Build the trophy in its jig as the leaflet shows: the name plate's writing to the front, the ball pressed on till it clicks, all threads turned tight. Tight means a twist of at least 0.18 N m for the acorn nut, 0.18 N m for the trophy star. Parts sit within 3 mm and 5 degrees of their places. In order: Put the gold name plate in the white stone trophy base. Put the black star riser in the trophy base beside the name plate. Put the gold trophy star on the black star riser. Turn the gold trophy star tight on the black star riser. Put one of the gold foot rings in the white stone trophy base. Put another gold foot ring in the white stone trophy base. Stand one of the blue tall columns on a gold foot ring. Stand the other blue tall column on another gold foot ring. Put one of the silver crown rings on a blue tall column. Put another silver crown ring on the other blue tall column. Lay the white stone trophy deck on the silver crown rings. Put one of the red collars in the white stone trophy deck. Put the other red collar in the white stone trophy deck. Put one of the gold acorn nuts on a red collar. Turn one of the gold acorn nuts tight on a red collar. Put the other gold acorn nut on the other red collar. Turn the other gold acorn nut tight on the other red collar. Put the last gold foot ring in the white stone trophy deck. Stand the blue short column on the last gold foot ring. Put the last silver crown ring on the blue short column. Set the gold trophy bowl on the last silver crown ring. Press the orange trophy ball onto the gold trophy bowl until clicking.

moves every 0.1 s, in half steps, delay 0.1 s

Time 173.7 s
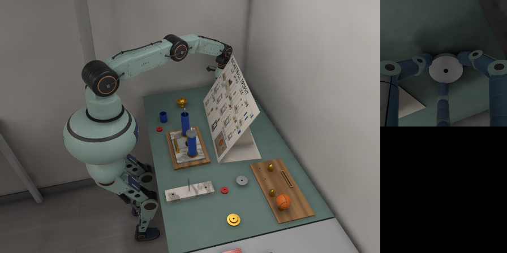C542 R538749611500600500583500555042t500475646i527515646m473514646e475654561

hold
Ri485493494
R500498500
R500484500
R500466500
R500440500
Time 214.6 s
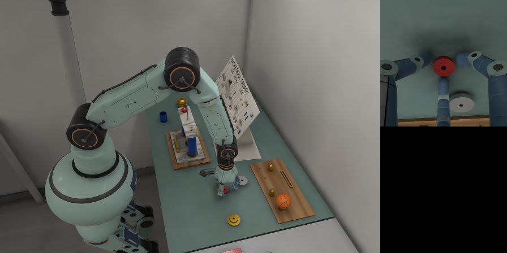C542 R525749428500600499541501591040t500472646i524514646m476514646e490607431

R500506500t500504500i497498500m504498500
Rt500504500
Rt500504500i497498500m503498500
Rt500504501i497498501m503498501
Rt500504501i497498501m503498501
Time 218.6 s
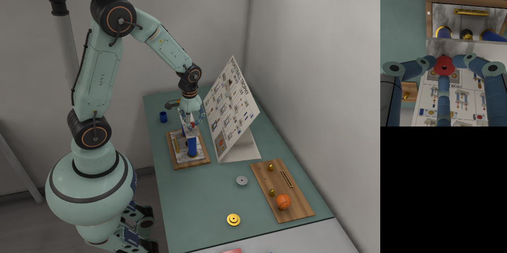C542 R492700476500600500524500597028t500479647i520511646m482511646e445571445

R500510500
R500510500
R500510500
R500510500
R500510500
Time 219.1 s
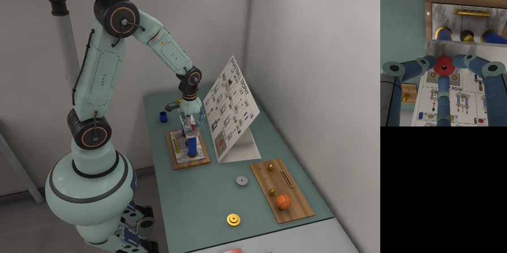C542 R492702476499600500524500597028t500479647i520511646m482511646e447572446

R500510500
R500510500
R500510500i494498498m504496498
R500510500
R500510500
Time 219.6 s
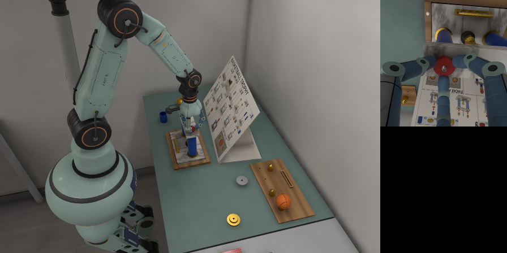C542 R492705476500600500524500597028t500479647i519511646m481511646e449573447

R500510500
R500500500
hold
hold
Ri496496498m505497498
hold
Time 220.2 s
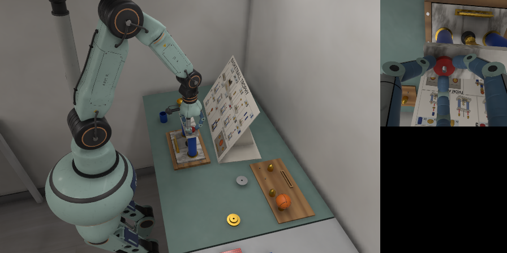C542 R492705476500600500524500597028t500479646i519512646m481511646e449573448

hold
Rt500502499i497499499m503498499
R498500501t500501500i500501500m500499500
Rt500498500i502502500m498501500
R500500500t500496500i503502500m496502500
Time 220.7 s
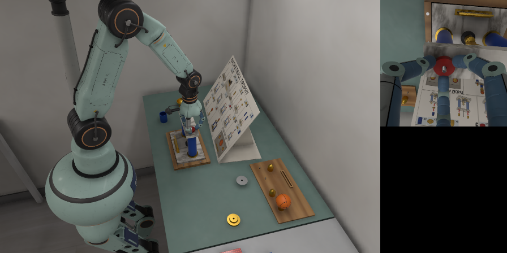C542 R492705476500600500524500597028t500479646i520512646m481511646e449573448

Rt500495500i504502500m496502500
Ri502501500
hold
hold
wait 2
R502482499
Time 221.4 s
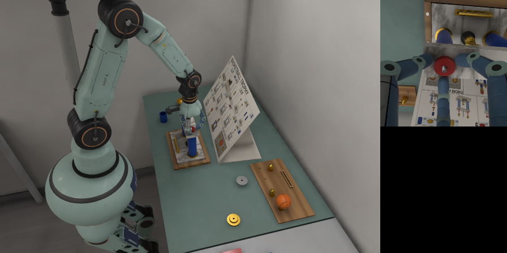C542 R492705476500600500524500597038t500474647i523514646m476513647e449573448

R503464498500498500500
R512452489500494500500t500499500
R526450478500490500500i501500500
R549464462500484500500t500499500
R569484448498480501500t500499500
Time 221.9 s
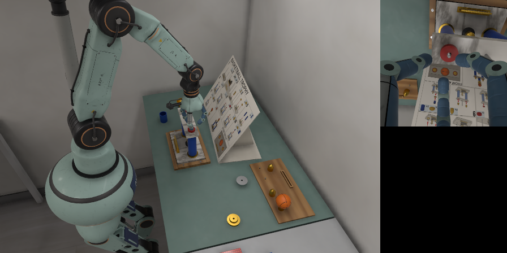C542 R495696473500600501520499598038t500473647i523514646m476513647e444570443

R583506441498474501500m500501500
R592524440499468498500
R598536445499462498500
R599544454499460498500
R599550464499460498500
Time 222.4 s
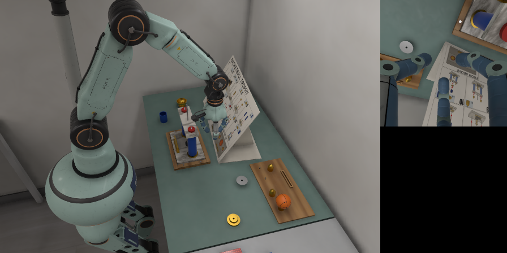C542 R518698458499600501492499600040t500472647i524514646m476514647e457576441

R601554470499458498500
R602558479499458498500
R603558488499460496500
R604560497499460496500
R600560502501464497500
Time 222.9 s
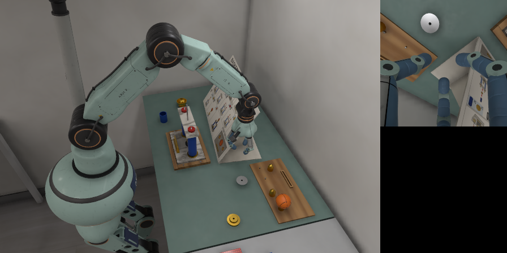C542 R545712451499600500455499589040t500472647i524514646m476514647e480595440

R595560508499468498500
R587554514499474498500
R573546515501482497500
R558538514501488497500
R544530511501492497500
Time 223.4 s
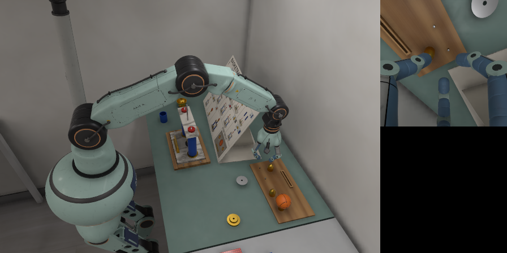C542 R570727452498600500433499574040t500472647i524514646m476514647e496622442

R530522509501496497500
R515512504
hold
hold
hold
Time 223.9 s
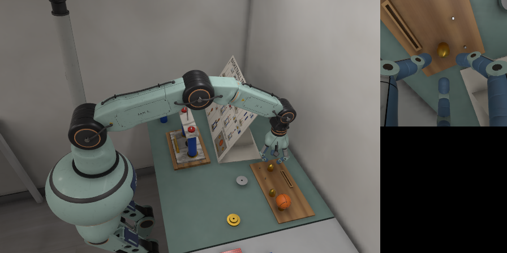C542 R577732454499600500430499571040t500472647i524514646m476514647e499633442

R501522502
R503544501499500498500
R502556499
R500554500
R500544500
